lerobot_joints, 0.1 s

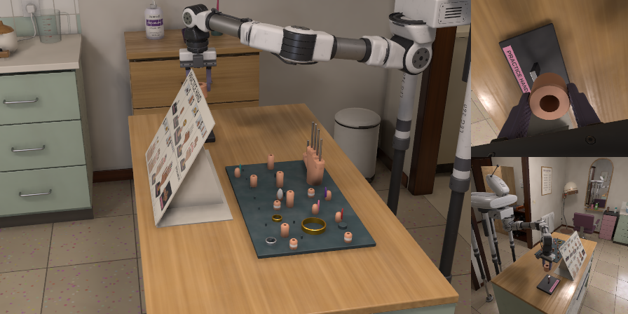R joints -6 100 91 69 -100 -94 42, 788 -299 162, -1 1 -100, -97 25 1, 48. Torso joints 669. Base. Camera 1308 1527 825, -30 -85 -43, -94 33 0
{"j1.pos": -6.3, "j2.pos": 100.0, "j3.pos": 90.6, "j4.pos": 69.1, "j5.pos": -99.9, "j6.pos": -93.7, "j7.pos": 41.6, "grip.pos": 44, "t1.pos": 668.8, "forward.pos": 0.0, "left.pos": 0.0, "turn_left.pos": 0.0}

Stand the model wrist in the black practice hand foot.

{"j1.pos": -2.9, "j2.pos": 98.6, "j3.pos": 92.3, "j4.pos": 63.0, "j5.pos": -98.8, "j6.pos": -92.2, "j7.pos": 40.5, "grip.pos": 35, "t1.pos": 668.4, "forward.pos": 0.0, "left.pos": 0.0, "turn_left.pos": 0.0}
